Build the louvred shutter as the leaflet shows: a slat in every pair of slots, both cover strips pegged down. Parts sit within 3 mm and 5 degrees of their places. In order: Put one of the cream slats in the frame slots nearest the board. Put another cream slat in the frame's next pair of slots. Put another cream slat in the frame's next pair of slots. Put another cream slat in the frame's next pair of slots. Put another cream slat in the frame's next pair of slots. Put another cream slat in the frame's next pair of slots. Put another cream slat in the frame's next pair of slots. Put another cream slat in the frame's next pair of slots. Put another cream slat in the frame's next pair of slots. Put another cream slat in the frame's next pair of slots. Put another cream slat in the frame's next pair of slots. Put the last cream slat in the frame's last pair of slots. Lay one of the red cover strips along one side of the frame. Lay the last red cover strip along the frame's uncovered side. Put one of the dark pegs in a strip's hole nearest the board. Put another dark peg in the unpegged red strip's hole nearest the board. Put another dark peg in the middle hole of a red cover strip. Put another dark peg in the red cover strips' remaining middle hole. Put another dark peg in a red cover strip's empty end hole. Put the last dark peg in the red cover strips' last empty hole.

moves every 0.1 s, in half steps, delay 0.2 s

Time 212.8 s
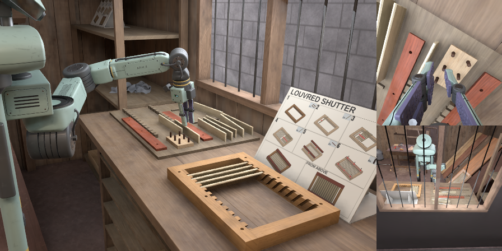C519 R501610593511599513439517422018e407568569

R448502623491538512500e542506503
R453510607493534514500e551506501
R463518588496528511500e551508501
R476526559500518508500
R489526531501510506500
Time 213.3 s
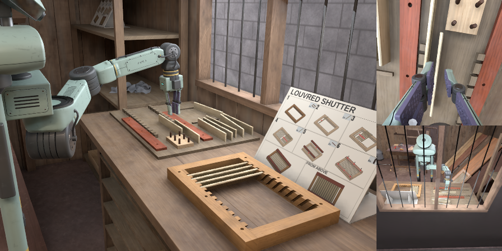C519 R488611624503600500416502446018e418571570

R496518511
hold
R502500500
hold
R502502500
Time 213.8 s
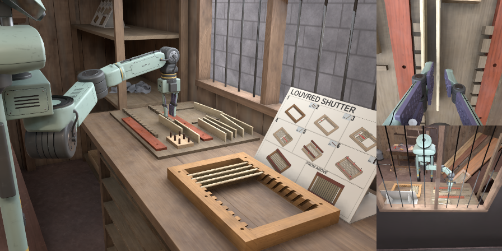C519 R485616630500600500413500451018e420573570

R502510500
R500520502
R500532502
R502540500
R502538500
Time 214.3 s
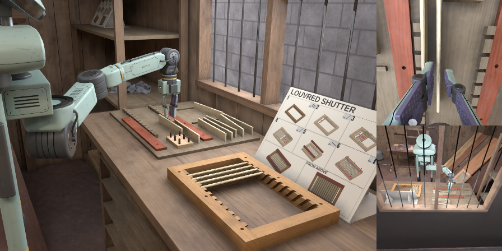C519 R485618630500600500413500451018e420575571

R500528500
R500514500
R500504500
hold
R500500500500502500482
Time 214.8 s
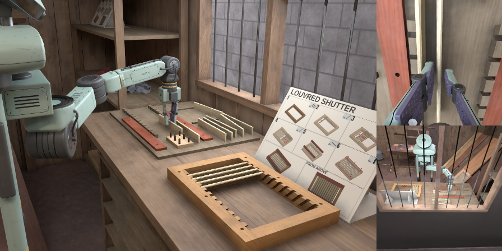C519 R486625630500600500413500451018e419578571

hold
hold
hold
hold
hold
